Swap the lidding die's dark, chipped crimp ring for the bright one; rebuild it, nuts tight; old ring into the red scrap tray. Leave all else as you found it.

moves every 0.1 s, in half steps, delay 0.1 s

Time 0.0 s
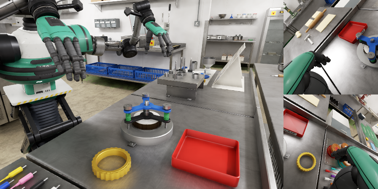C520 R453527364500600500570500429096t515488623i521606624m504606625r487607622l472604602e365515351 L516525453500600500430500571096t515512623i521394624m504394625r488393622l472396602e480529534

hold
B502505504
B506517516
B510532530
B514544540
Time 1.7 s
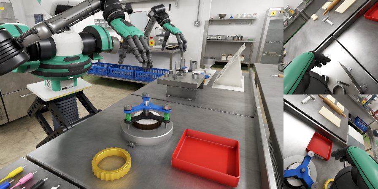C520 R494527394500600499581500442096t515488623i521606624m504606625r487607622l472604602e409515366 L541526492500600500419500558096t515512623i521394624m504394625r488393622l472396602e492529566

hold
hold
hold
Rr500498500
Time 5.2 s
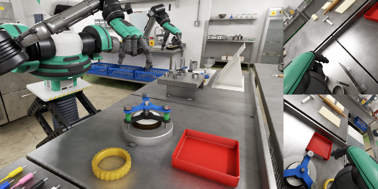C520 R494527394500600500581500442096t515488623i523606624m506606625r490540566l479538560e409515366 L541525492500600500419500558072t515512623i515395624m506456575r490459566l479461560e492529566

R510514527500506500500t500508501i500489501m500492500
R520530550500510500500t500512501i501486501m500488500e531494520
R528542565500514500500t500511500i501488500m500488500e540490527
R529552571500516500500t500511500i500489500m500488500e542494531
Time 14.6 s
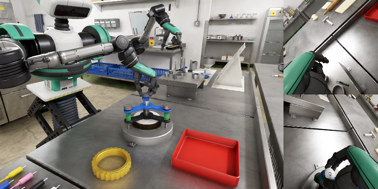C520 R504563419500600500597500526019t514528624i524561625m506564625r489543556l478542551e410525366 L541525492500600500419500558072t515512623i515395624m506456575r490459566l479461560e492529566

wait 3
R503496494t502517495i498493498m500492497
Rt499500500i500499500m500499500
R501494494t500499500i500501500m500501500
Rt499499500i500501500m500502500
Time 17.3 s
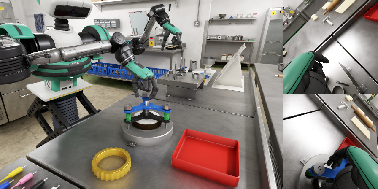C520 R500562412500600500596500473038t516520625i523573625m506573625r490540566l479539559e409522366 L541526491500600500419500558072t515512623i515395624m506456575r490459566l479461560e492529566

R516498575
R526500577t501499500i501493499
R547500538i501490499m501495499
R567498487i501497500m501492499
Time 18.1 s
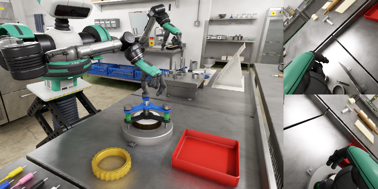C520 R510562419500600500596500473039t523519625i524572625m506572625r490540566l479539559e419521372 L541526492500600500419500558072t515512623i515395624m506456575r490459566l479461560e492529566

R450502456t488506500e451510466
R428502485t488513499
R448502531
R488498562t499501500
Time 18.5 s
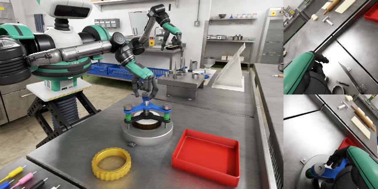C520 R502562412500600500596500473039t516519624i524573625m507573625r490540566l479539559e409523366 L541525492500600500419500558072t515512623i515395624m506456575r490459566l479461560e492529566

R514498575
R526500577
R547500538t501499500i501490499m501495499
R567498487i500497500m500491499
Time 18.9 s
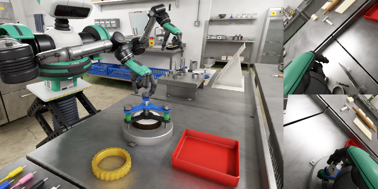C520 R502562423500600500596500472041t514521624i524575625m506580626r490540566l479539559e416522370 L541526491500600500419500558072t515512623i515395624m506456575r490459566l479461560e492529566

R545498456i500500501m500498500
R510500448i500501500
R489500443
R480500440t490503500
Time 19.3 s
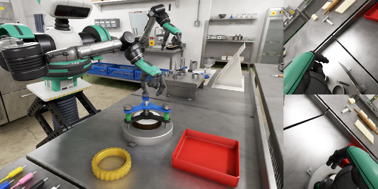C520 R510562419500600500596501474039t523518625i524573626m506572625r490540566l479539559e419522373 L541526492500600500419500558072t515512623i515395624m506456575r490459566l479461560e492529566

R450502456t488507500
R428502487t488514499
R448502531t497505499
R488498560t499500500
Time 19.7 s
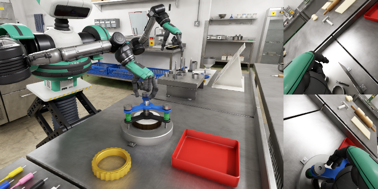C520 R500562412500600500596500473037t515521625i524573625m506573625r490540566l479539559e409522366 L541525491500600500419500558072t515512623i515395624m506456575r490459566l479461560e492529566

R516498575t501499500
R526500577
R548500540t501499500i500490500
R567498487i500497500m501492498
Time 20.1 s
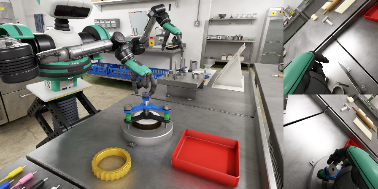C520 R502562423500600500596500473041t514521624i524575625m506580627r490540566l479539559e416522370 L541526491500600500419500558072t515512623i515395624m506456575r490459566l479461560e492529566

R545498456i500499500m500498499
R510500448i500501500
R489500443m500501500
R488500439t491502500
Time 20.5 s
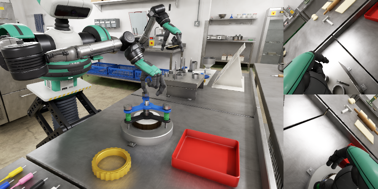C520 R510561419500600500596501474039t523519625i524572625m506572625r490540566l479539559e419521373 L541526492500600500419500558072t515512623i515395624m506456575r490459566l479461560e492529566

R494500450t486507500
Rt486515499
R503502494t495509499
Rt500501500
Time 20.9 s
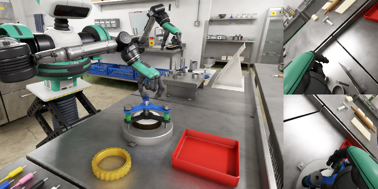C520 R508562411500600500596500473038t514520625i524573625m507573625r490540566l479539559e414522369 L541525491500600500419500558072t515512623i515395624m506456575r490459566l479461560e492529566

Rt502499500
Rt503498500
hold
R498500502
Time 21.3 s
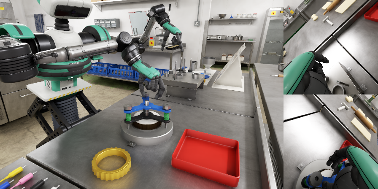C520 R508561411500600500596500473037t514521624i524573625m507573625r490540566l479539559e414522369 L541525492500600500419500558072t515512623i515395624m506456575r490459566l479461560e492529566

R498498502
hold
R500498500
hold
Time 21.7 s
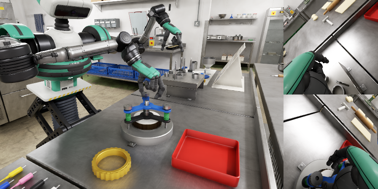C520 R508561411500600500596500473037t515521624i524573625m507573625r490540566l479539559e414522369 L541525492500600500419500558072t515512623i515395624m506456575r490459566l479461560e492529566

hold
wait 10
R456500506
R421500516
R442498536
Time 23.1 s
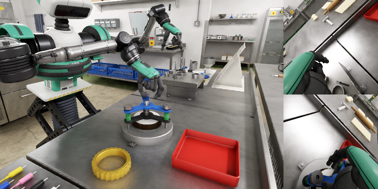C520 R505562412500600500596500473037t515521624i524573625m507573625r490540566l479539559e412522368 L541526492500600500419500558072t515512623i515395624m506456575r490459566l479461560e492529566

R487498556
R516500575
R526500579i501491499
R548500542i501488499
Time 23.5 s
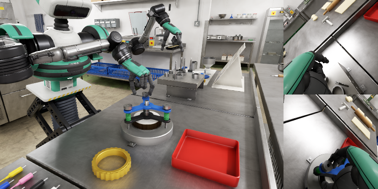C520 R500561419500600500596500472044t515520624i523582626m505578626r490540566l479539559e413521368 L541525491500600501419500558072t515512623i515395624m506456575r490459566l479461560e492529566

R567498487i500497500m500491499
R545498454i501500500m500498500
R507500447i500502500
R489500445
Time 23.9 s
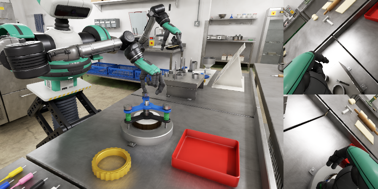C520 R510561422499600500596501473037t516520624i524571625m506572625r490540566l479539559e420521374 L541525492500600500419500558072t515512623i515395624m506456575r490459566l479461560e492529566

R480500442t491502500
R452500456t489506500e449510466
R428502487t488512499
R448502531t496505499
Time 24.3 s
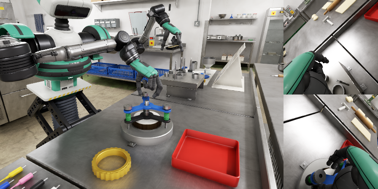C520 R505561412500600500596500473041t516517625i524573625m507573625r490540566l479539559e412522368 L541525492500600500419500558072t515512623i515395624m506456575r490459566l479461560e492529566

R488500560t500501500
R516500575
R526500579t502499500i501492499
R548500540i501489499
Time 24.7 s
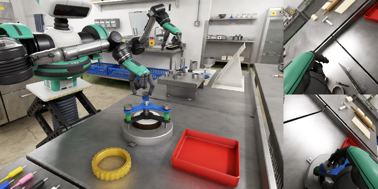C520 R500561419500600500596499472043t514521624i523581626m505578626r490540566l479539559e413522369 L541526491500600501419500558072t515512623i515395624m506456575r490459566l479461560e492529566

R567498489i500497500m501491498
R545498456i501500500m500498499
R508500449m499500500
R489498443i500501500
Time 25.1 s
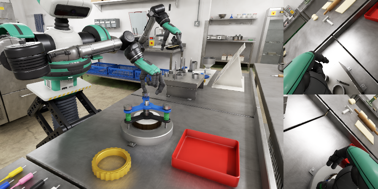C520 R510561422499600500596501474036t516521624i524572625m507572625r490540566l479539559e420521374 L541525492500600500419500558072t515512623i515395624m506456575r490459566l479461560e492529567

R480500440t491501500
R452500458t489506500
R428502487t488512499m501500500
R448502531t497505499
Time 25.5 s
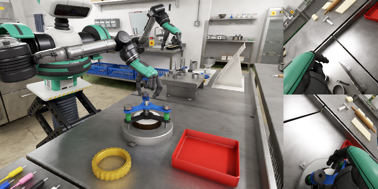C520 R505561412500600500596500473041t516517625i524573625m506573625r490540566l479539559e412522368 L541525492500600500419500558072t515512623i515395624m506456575r490459566l479461560e492529566

R488498560t499501500
R516498577t502499500
R526500579500498500500i501492499
R547500538500504500500i501489499
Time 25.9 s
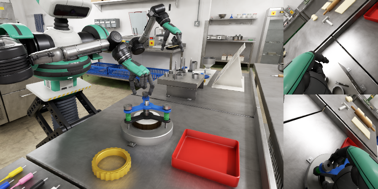C520 R499561418500600500596500472042t514522624i522583626m506574625r490540566l479539559e413522369 L541525491500600500419500558072t515512623i515395624m506456575r490459566l479461560e492529566

R568498483500514500500i500497500m500491499
R544498452502520500500i501500500m500498500
R505502445502522500500
R480500442500524500500i500501500m500501500
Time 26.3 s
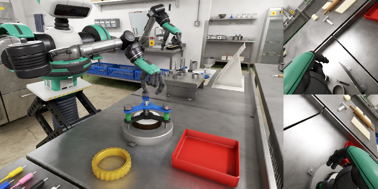C520 R510561421500600500593500464036t516520624i524572625m507572625r490540566l479539559e421521375 L541525492500600500419500558072t515512623i515395624m506456575r490459566l479461560e492529567

R475500443498524500500t493504500
R474500473498524500500t490511499
R478502515500524500500t496511499
R487500538500524500500t500503500
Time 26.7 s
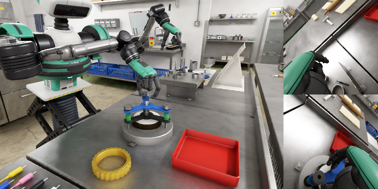C520 R505561412500600500586500449039t514519624i524573625m507573625r490540566l479539559e417520371 L541525492500600500419500558072t515512623i515395624m506456575r490459566l479461560e492529566

R497496539498522500500t502499500e534502528
R503496524498514500500
hold
R500498498
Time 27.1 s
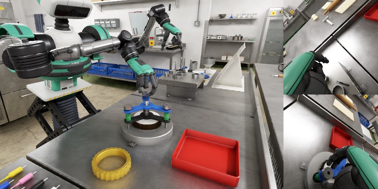C520 R504561419500600500577500437037t514521624i524573625m507573625r490540566l479539559e422521375 L541526492500600500419500558072t515512623i515395624m506456575r490459566l479461560e492529566

hold
hold
hold
hold
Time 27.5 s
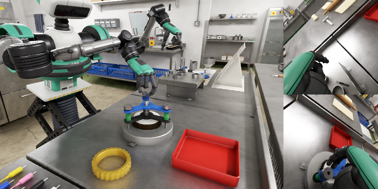C520 R504561419500600500577500436037t515520624i524573625m507573625r490540566l479539559e422521376 L541525492500600500419500558072t515512623i515395624m506456575r490459566l479461560e492529566

hold
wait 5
R500502500t500502500i500498500m500497500
Rt500504500i500496500m500495500
R500502500
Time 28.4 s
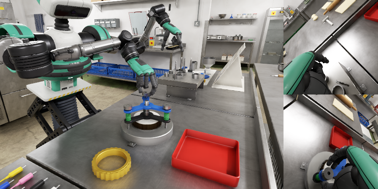C520 R504561418500600500577500436035t515521624i524572625m507571625r490540566l479539559e422521376 L541525492500600500419500558072t515512623i515395624m506456575r490459566l479461560e492529566

Rt500504500i500496500m500495500
Rt500503500i500496500m500495500
Rt500503500m500495500
Rt500499500i500496500m499500500
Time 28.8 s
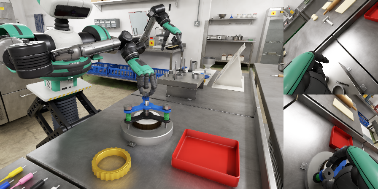C520 R504561418500600500577500436026t515525624i524566625m507566626r490540566l479539559e422521376 L541525492500600500419500558072t515512623i515395624m506456575r490459566l479461560e492529566

R500500500500498500500i500496500
R500500500500484500500i500496500
R498500500500470500500t501507499i499499500m500495499r500500499l500500499
R498498500500464500500t501513498i499497499m500493498r500500497l500500497
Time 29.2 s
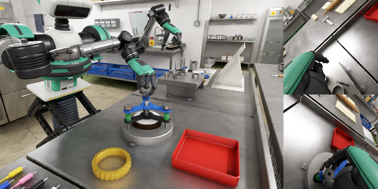C520 R504561419500600500582500443025t515524624i524563625m506566625r490540566l479539559e421521375 L541525492500600500419500558072t515512623i515395624m506456575r490459566l479461560e492529566

R498498500500462500500t501511498l501500497
R500498500500462500500t500511497i499495498m500493497r500500497
R500498498502462500500t500513497i499494498m500492497r500500497l501501498
R500496500502462500500t500514496i499493498l501500498
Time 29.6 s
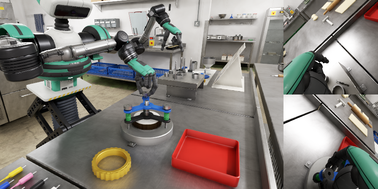C520 R504561419500600499594500467022t515527624i523564625m506564625r490540563l479540556e417521371 L541525492500600500419500558072t515512623i515395624m506456575r490459566l479461560e492529566

R500494500500462498500t501516496i499492498m500491497r500500497l500500498
R500494500500464498500t501517495m500490496l500500498
R498494500500464500500r500501497l500500498
R498492498500462500500t501518495l500501498
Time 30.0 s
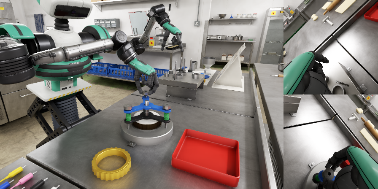C520 R504560419500600499600500494021t515527624i523563625m506564625r490540559l479540554e413522368 L541525492500600500419500558072t515512623i515395624m506456575r490459566l479461560e492529566

R500492500502464500500m499490496r500501498l500501498
R500494500502478500500m499489496r500501498
Rt501520494i499491497l500501499
R500498500r500501499
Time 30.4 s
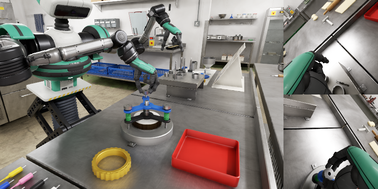C520 R504559419500600500599500515021t515528624i523563625m505564625r490541557l478541551e410523367 L541525492500600500419500558072t515512623i515395624m506456575r490459566l479461560e492529566

Rr500502499
hold
hold
R500500500
R500500498
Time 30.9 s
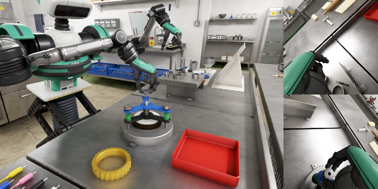C520 R504559419500600500599500515021t515528624i524563625m505564625r490543556l478542551e410523367 L541525492500600500419500558072t515512623i515395624m506456575r490459566l479461560e492529566

hold
hold
hold
hold
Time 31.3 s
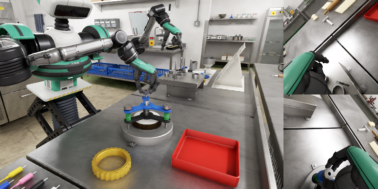C520 R504559418500600500599500515021t515528624i524563625m505564626r490543556l478542551e410523367 L541525492500600500419500558072t515512623i515395624m506456575r490459566l479461560e492529566

hold
hold
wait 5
R500490500t500518495i499494498
R499480496t500514497i499496499m500492497r499500500
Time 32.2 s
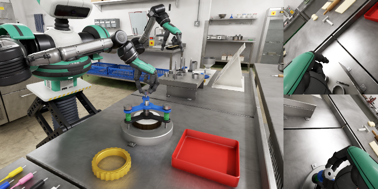C520 R504559418500600500599500515021t515528624i524563625m505564626r490543556l478542551e410523367 L541525492500600500419500558072t515512623i515395624m506456575r490459566l479461560e492529566

R500474482500504500500t500511497i499497499m500493497
R499474460500508500500t500509498i500498500m501494498
R499484432500514500500t500508498
R501494411500520500500t500507498m500495498
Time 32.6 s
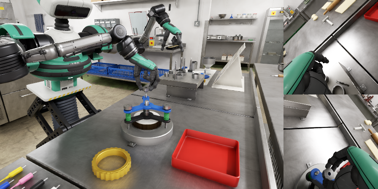C520 R504554412500600500599500510022t515527624i524564625m506564626r490543556l478542551e409521366 L541525492500600500419500558072t515512623i515395624m506456575r490459566l479461560e492529566

R501498401500522500500t500506499i499498499r500500501
R501498399500522500500t500506499i499499499l501500501
R501500399500522500500t500505499r500499502l501499502
R501500401498524500500m500496499
